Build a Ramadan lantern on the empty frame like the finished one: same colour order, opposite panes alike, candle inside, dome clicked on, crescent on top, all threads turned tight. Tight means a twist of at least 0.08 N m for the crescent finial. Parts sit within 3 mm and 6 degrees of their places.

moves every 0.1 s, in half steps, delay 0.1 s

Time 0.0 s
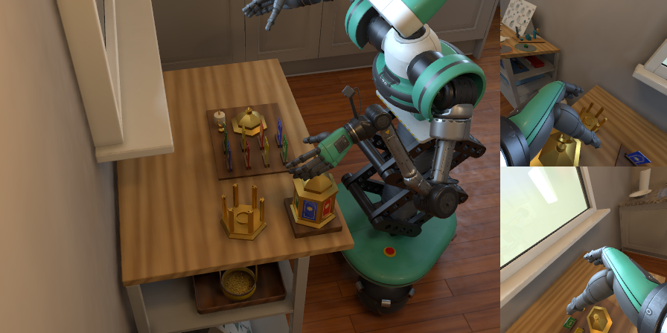C544 R504726637431556454443499582096t515488623i521606624m504606625r487607622l472604602e574696719 L529759523425558531540503592096t515512623i521394624m504394625r487393622l472396602e627800520

hold
R503494501e506492500 L500494500e496498506
R503480501e516472498 L503480501e492492518
R505462502499500503500e524446495 L504462500499500503500e493478529
R505450502e527432493 L504448500e493464531
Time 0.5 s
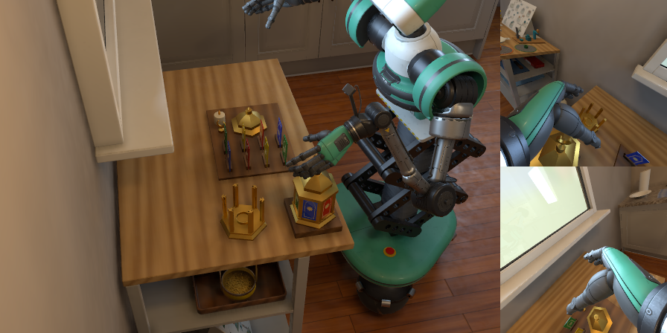C544 R504721638431556454443498582096t515488623i521606624m504606625r487607622l472604602e577691719 L529755523424557531540503591096t515512623i521394624m504394625r487393622l472396602e626798523

R505442502e527428491 L503442501e486456529
R503446501e524430490 L501448502e489456526
R500456500e518436492 L500456500e497458525
R498462501e514440492 L499462498e503458523
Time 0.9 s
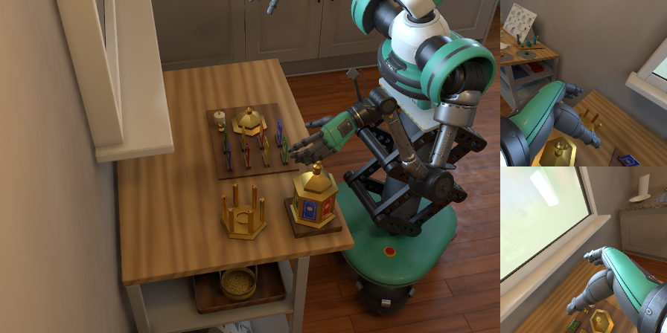C544 R505710638431555454444498583096t515488623i521606624m504606625r487607622l472604602e582676717 L530744523424557531540504591096t515512623i521394624m504394625r487393622l472396602e624789529

R497458499e512440493 L500458500e500458522
R500458500e511442491 L500458500e500458522
R500460500e511442491 L500462500e500458522
R498460501e510444492 L497462499e498460522
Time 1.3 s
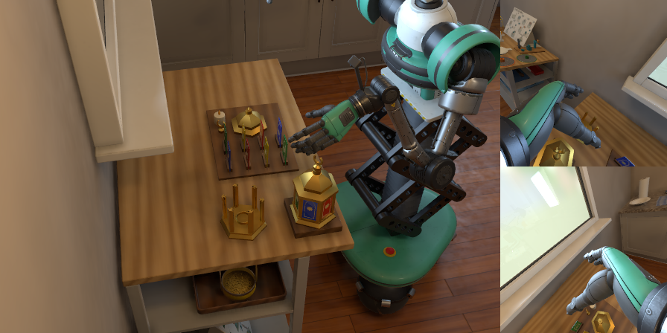C544 R505703638431555454443498582096t515488623i521606624m504606625r487607622l472604602e584667716 L530736523424557531540504591096t515512623i521394624m504394625r487393622l472396602e624782532

R497460499e508444492 L498462501502500499500e497460525
R497466499e507444491 L499468498e501462528
R497478499502500499500e502448490 L499480498e507468532
Re501470491 L500494500499500498500e501486528
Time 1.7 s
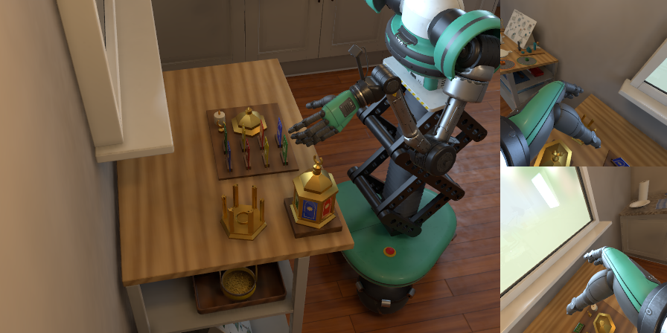C544 R504695638431556454443498582096t515488623i521606624m504606625r487607622l472604602e586653713 L529728523424557532540503591096t515512623i521394624m504394625r487393622l472396602e624772539

L498500501e496498517
R498504501
hold
hold
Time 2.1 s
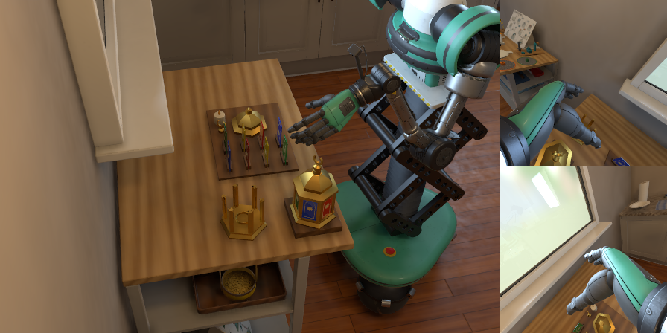C544 R503695638431556454444498582096t515488623i521606624m504606625r487607622l472604602e585651713 L529729523425558531540503591096t515512623i521394624m504394625r487393622l472396602e624772541

hold
B502506502
B505517506
B508531511
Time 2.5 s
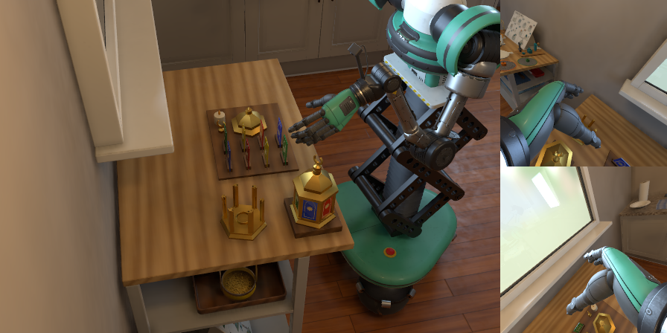C544 R504695637431556453443499582096t515488623i521606624m504606625r487607622l472604602e585651712 L530728522425558531540504592096t515512623i521394624m504394625r487393622l472396602e624772540

R502496484502500499500 B510542516
R504496483 B513551519
B514558521
B515563523
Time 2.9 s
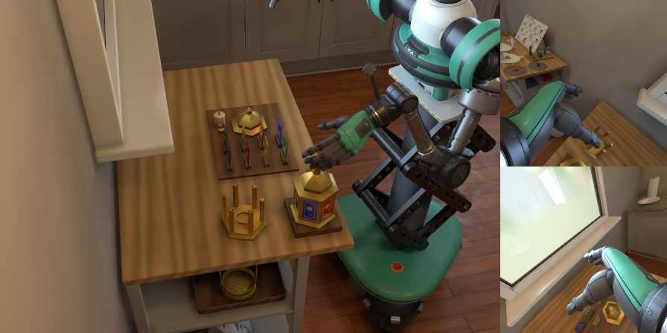C544 R506695610434556450439498579096t515488623i521606624m504606625r487607622l472604602e584652693 L537729497423558527535503593096t515512623i521394624m504394625r487393622l472396602e629772523

B516564524
B516563523
B515560522
B513554520
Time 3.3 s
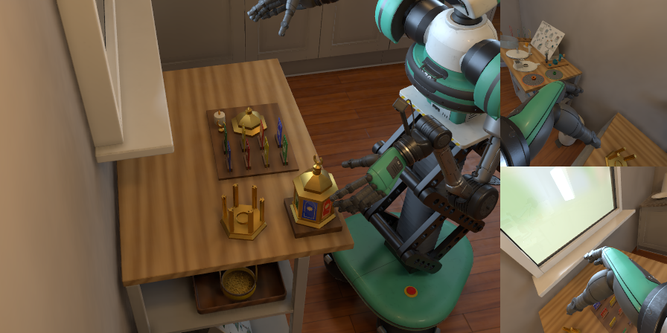C544 R511695570438556446434498575096t515488623i521606624m504606625r487607622l472604602e583651656 L551729460421558522529503596096t515512623i521394624m504394625r487393622l472396602e642772490

B511544516
B509533512
B506521508
hold
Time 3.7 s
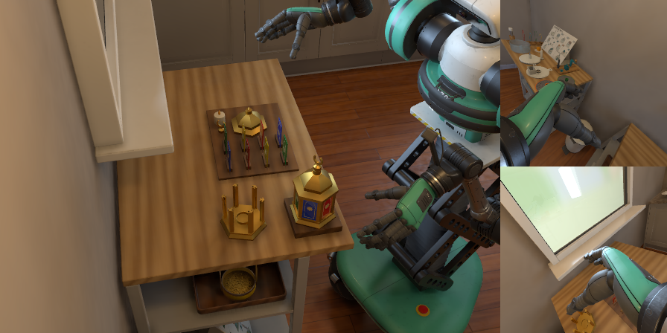C544 R515695550440556444431498572096t515488623i521606624m504606625r487607622l472604602e583651639 L559729441421558519525503597096t515512623i521394624m504394625r487393622l472396602e649772475

hold
hold
hold
hold
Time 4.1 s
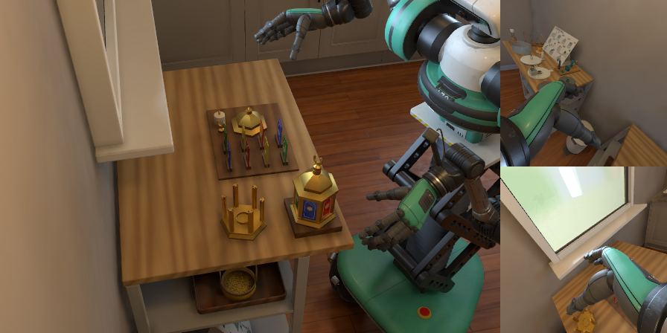C544 R515695551440556443431499572096t515488623i521606624m504606625r487607622l472604602e583651638 L559728442421558518525503597096t515512623i521394624m504394625r487393622l472396602e649772475

hold
hold
Ri501500500r500489501l500498501
Ri502500500m501500500r500458494l502476507
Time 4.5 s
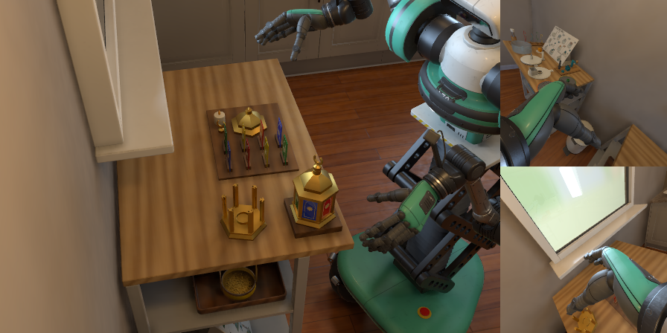C544 R515695551440556443431498572096t515488623i521606624m504606625r487604622l472604603e583651638 L559729442421558518525503597096t515512623i521394624m504394625r487393622l472396602e649772475

Ri502500500m502500500r502437467l506446496
Rm502500500r503450448l507439468
Rl505462455
Rl501489465
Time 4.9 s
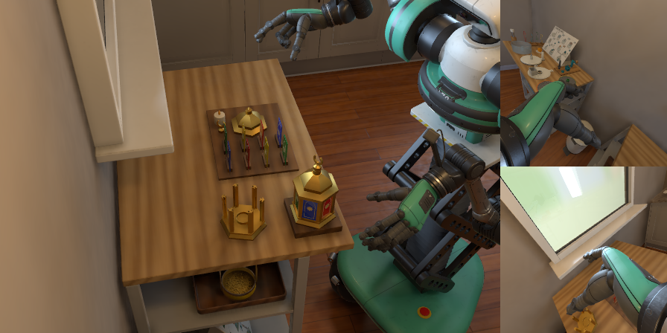C544 R515695551440556443431498572096t515488623i523606624m506606625r490540580l478541586e583651638 L559729442421558518525503597096t515512623i521394624m504394625r487393622l472396602e649772475

Rl500500486
Rr500501495l500501494
R500500500
R501504497498498496500r500500498
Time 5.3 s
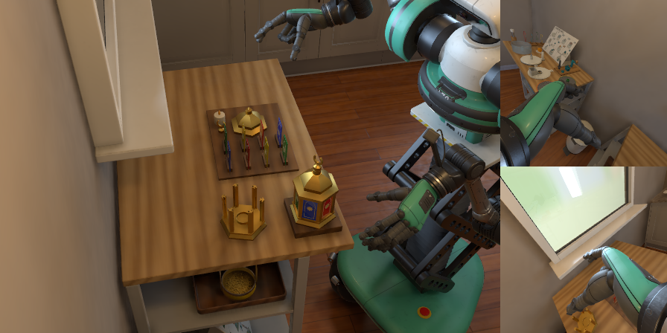C544 R515695551440556443431498572096t515488623i523606624m506606625r490540567l478539560e583651638 L559729442421558518525503597096t515512623i521394624m504394625r487393622l472396602e649772475

R503512492494496492500r500500499
R503520486490496487500e494504500
R505528481486494482500e493504499
R509534475482490477500e488508503
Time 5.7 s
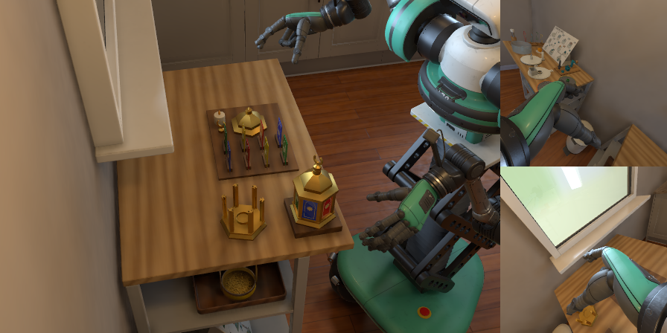C544 R516699548447558438429509570096t515488623i523606624m506606625r490540566l479539560e582652638 L559729442421558518525503597096t515512623i521394624m504394625r487393622l472396602e649772475

R513538469476488473500e483514507
R517540463472488468500e482516508
R521540457468488464500e479520507
R523536451462488460500e478522509
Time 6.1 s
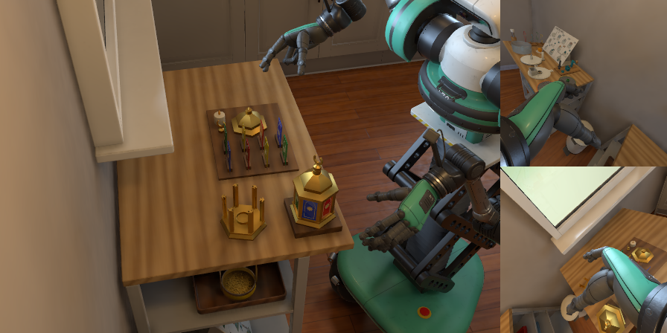C544 R520707539465554423429538559096t515488623i523606624m506606625r490540566l479539560e578655640 L559729442421558518525503597096t515512623i521394624m504394625r487393622l472396602e649772475

R526530448454490456500e477526512
R530522447448490452500e477528512
R529512445444492449500e475532513
R524496447437496448500e473536513
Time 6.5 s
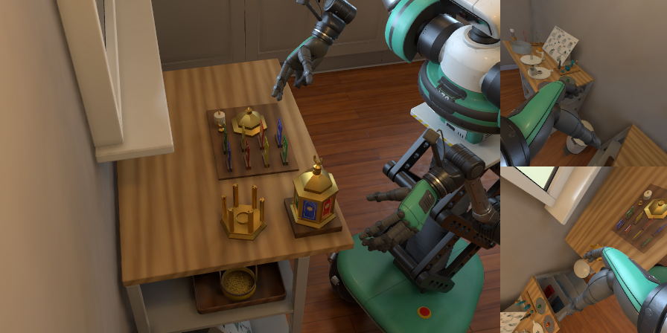C544 R527712527485531406446577534096t515488623i523606624m506606625r490540566l479539560e573660641 L559728442421558518525503597096t515512623i521394624m504394625r487393622l472396602e649772475

R514484451432500446500e474540515
R500468459427506444500e475542517
R481458471423512443500e474546515
R462448486418518443500e475548517
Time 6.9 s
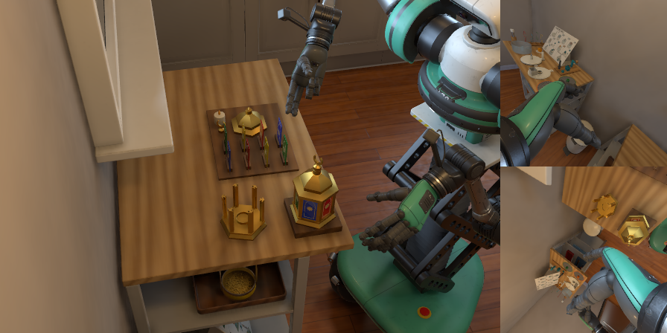C544 R527704518484486402482598489096t515488623i523606624m506606625r490540566l479539560e568668644 L559728442421558518525503597096t515512623i521394624m504394625r487393622l472396602e649772475

R438446506416526444500
R413450531415536446500
R391458560414544449500
R368468594414554455500e487560521
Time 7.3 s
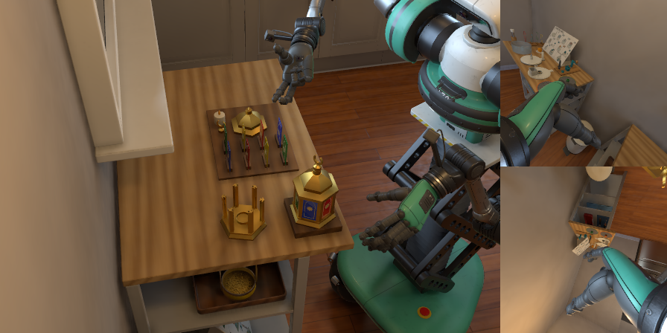C544 R509692524449447432508576435096t515488623i523606624m506606625r490540566l479539560e564678648 L559729442421558518525503597096t515512623i521394624m504394625r487393622l472396602e649772475

R350486635420568464500e492564523
R340508683428586473500e497568525
R340534737446606479500e504572526
R360562779471622477500e512576530
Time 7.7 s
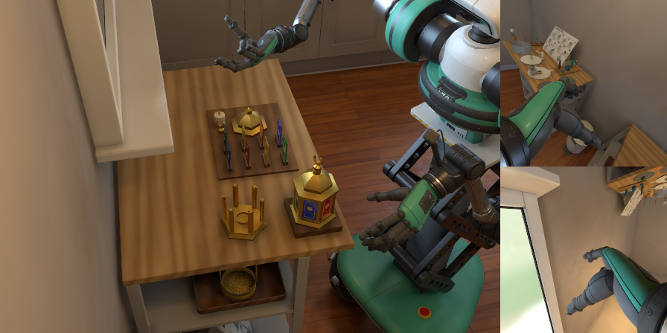C544 R480691555419441492480539410096t515488623i523606624m506606625r490540566l479539560e563688651 L559729442421558519525503597096t515512623i521394624m504394625r487393622l472396602e649772475

R399584784499622470500e515574526
R445598761516610459500e517566521
R481608726523592445500
R506614699525576434500
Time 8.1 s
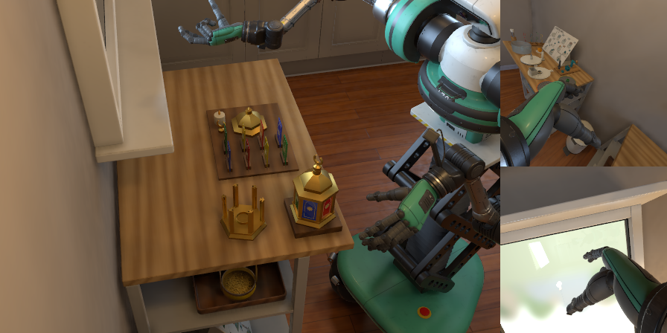C544 R461710613429458557430550449096t515488623i523606624m506606625r490540566l479539560e567704657 L559729442421558519525503597096t515512623i521394624m504394625r487393622l472396602e649772475

R527620675519562425500
R545632657509548416500
R561648637493538410500e526566505
R572658611469530413500e527574497
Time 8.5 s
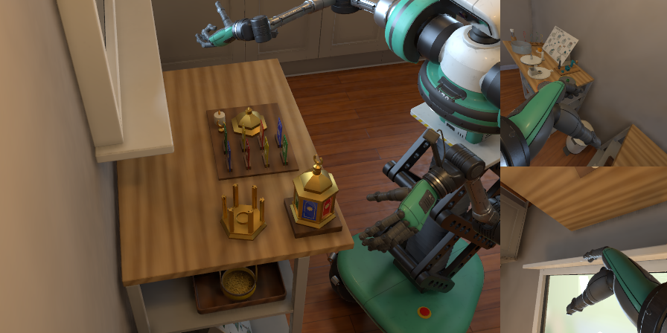C544 R467737649441486579455588482096t515488623i523606624m506606625r490540566l479539560e572718660 L559729442421558519525503597096t515512623i521394624m504394625r487393622l472396602e649772475

R568650571445526434500e525582487
R551626529429528464500e521586476
R528600495421534492500e512582467
R507576471418544512500e507576460
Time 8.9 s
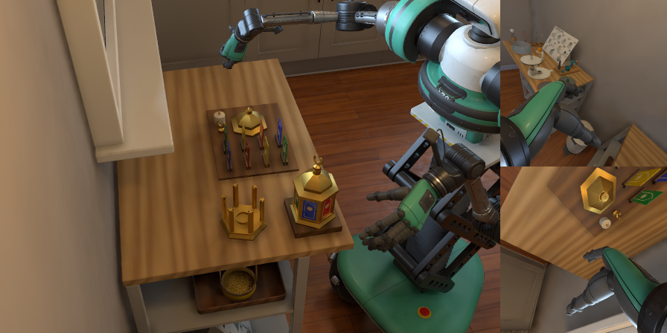C544 R480768662460540583485586451096t515488623i523606624m506606625r490540566l479539560e577735658 L559728442421558518525503597096t515512623i521394624m504394625r487393622l472396602e649772475

R491556458420550520500e503570455
R482540451425552522500e497562451
R476530447429552521500
R473522446434548519500
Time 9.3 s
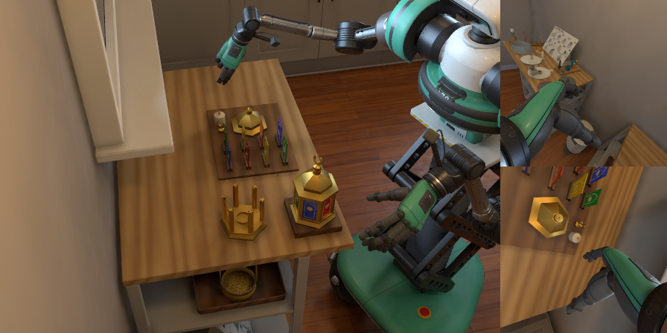C544 R479780652478578559452544424096t515488623i523606624m506606625r490540566l479539560e578749649 L559729442421558518525503597096t515512623i521394624m504394625r487393622l472396602e649772475

R474518448441542514500
R477512449447536509500
R479508455453530506500
R482506462461524505500
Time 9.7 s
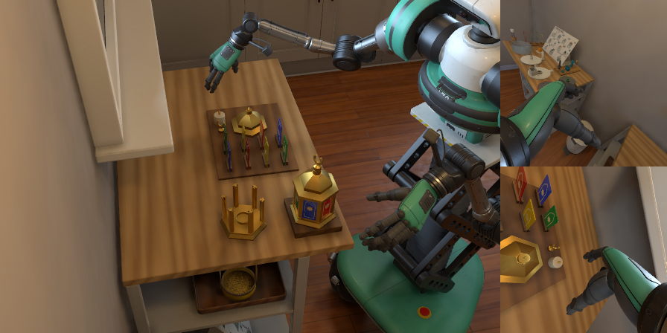C544 R473784639484596524426504432096t515488623i523606624m506606625r490540566l479539560e576758637 L559729442421558518525503597096t515512623i521394624m504394625r487393622l472396602e649772475

R485502469469520504500
R490502476477514503500
R494500485487508501500
hold
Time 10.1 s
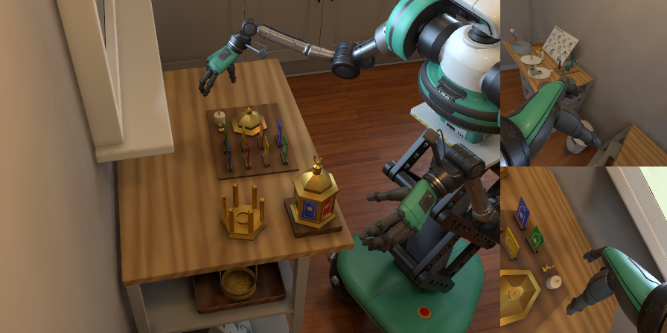C544 R471785633484598508420492441096t515488623i523606624m506606625r490540566l479539560e575761633 L559729442421558518525503597096t515512623i521394624m504394625r487393622l472396602e649772475

R499498498498500501500
hold
hold
R501510502t500501500i500497501m500499500
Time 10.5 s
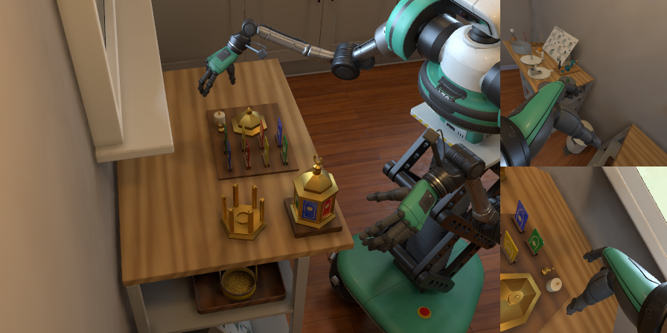C544 R470785633484598507420491441096t515488623i523606624m506606625r490540566l479539560e575761633 L559729442421558518525503597096t515512623i521394624m504394625r487393622l472396602e649772475

R501522502t500506501i500490501m500493500
R502538499t500512501i500485501m500488500
R502544499t500515501i501488500m500488500
R502546499t500512500i501489500m500488500
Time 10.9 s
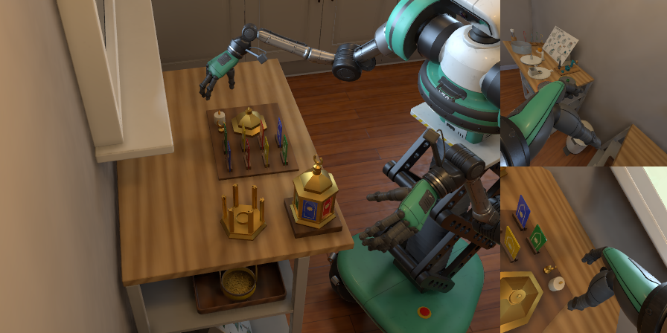C544 R471790633484598507420491441083t515497624i523593626m506597625r490540566l479539560e576762632 L559729442421558518525503597096t515512623i521394624m504394625r487393622l472396602e649772475

R500538500t500511500i500490500m500488500
R500524500t500506500i500496500m500489500e502508488
R500510500t500506500i500497500m500495500
Ri500498500m500499500
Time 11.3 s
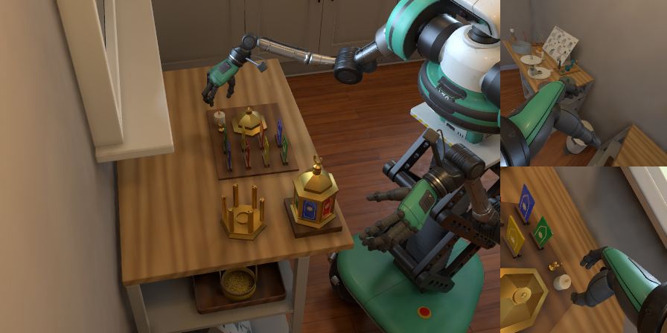C544 R471797633484598507420491441059t515509624i524583626m506583625r490540566l479539560e577763631 L559729442421558518525503597096t515512623i521394624m504394625r487393622l472396602e649772475

Rt501513499i499492499m500495499r500500498l500501498
Rt500501500i500499500m500499500r499500500l501500500
Rr500500501
Rr500500501l500500501
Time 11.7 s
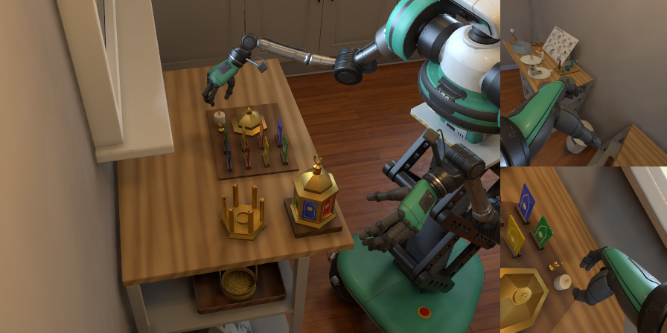C544 R471797633484598507420491441051t515515624i524580625m506581625r490540566l479539560e577764630 L559728442421558518525503597096t515512623i521394624m504394625r487393622l472396602e649772475

hold
hold
R500512500
R499526498
R497548497
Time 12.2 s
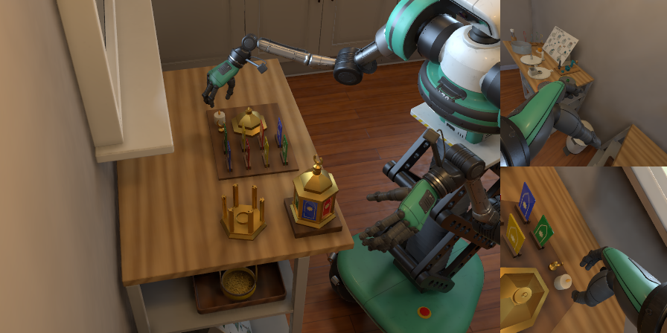C544 R470800633484598507420491441054t515512624i524581626m506581625r490540566l478539560e577764630 L559728442421558518525503597096t515512623i521394624m504394625r487393622l472396602e649772475

R497560497499502503500
R499562498
R500552500t500504500i500497500m500497500
R500536500t500506500i500495500m500495500
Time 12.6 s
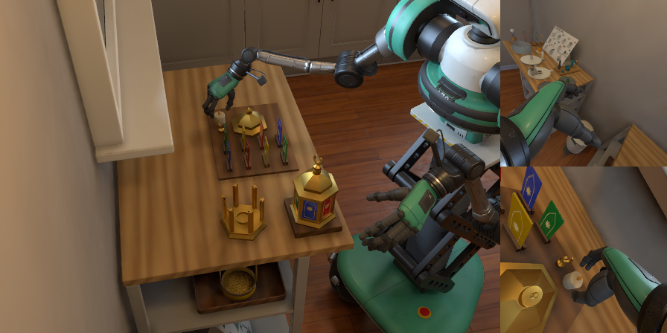C544 R470812633483598507419490442053t515513624i524580626m506581625r490540566l478539560e577765627 L559729442421558518525503597096t515512623i521394624m504394625r487393622l472396602e649772475

R500522500i500495500m500495500
Rt500504500i500494500m500495500
Rt500504500i500494500m500495500
Rt500504500i500494500m500495500
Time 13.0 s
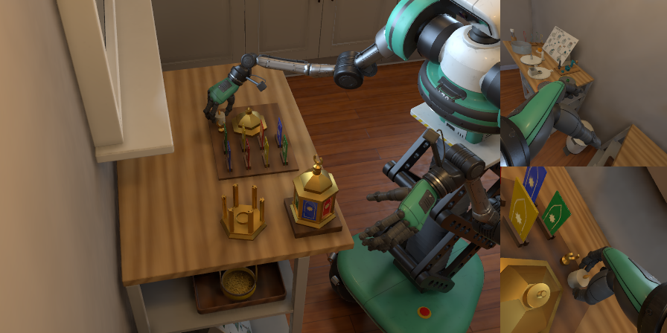C544 R470815633483598507419490442041t515518624i524574626m506575625r490540566l478539560e576765627 L559729442421558518525503597096t515512623i521394624m504394625r487393622l472396602e649772475

Rt500504500i500494500m500495500
Rt500504500i500494500m500495500
Rt500499500i500499500m500495500
Rm500495500
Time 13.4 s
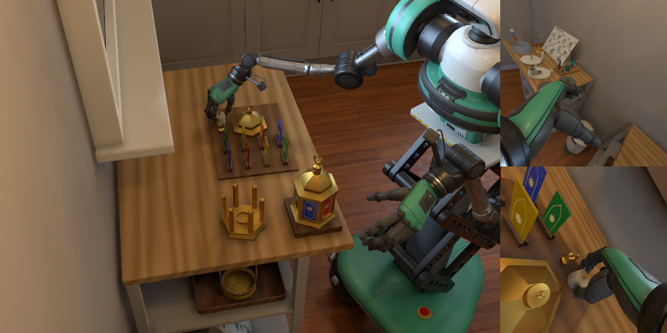C544 R470815633483598507419490442033t515521625i524569626m506569626r490540566l478539560e577765627 L559729442421558518525503597096t515512623i521394624m504394625r487393622l472396602e649772475

Rt500506499i499496499m500499499r500500499
Rt501512498i499494499m500499499r500500497l501500497
R500494500t500509499i500496499m500500499
R500486500i500495499m500498499r500500497
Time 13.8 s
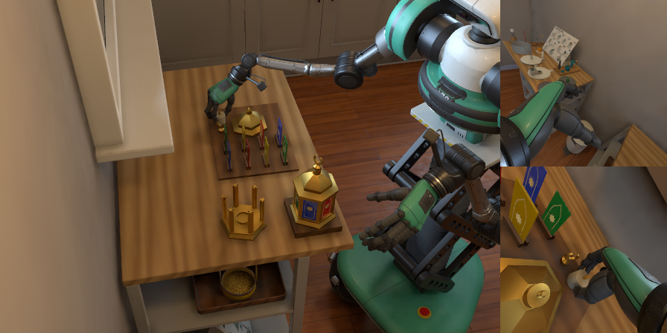C544 R470814633483598507419490442032t515522624i524568626m506569625r490540564l479539558e577765627 L559729442421558518525503597096t515512623i521394624m504394625r487393622l472396602e649772475

R500470500t501508499m500497499r500500497l500500498
R500454496500498500500t501509499i499494499m500496499r500500497l500500498
R503438486500496500500t501510498r500500497l501501498
R506428472498492501500r500500497l501501498
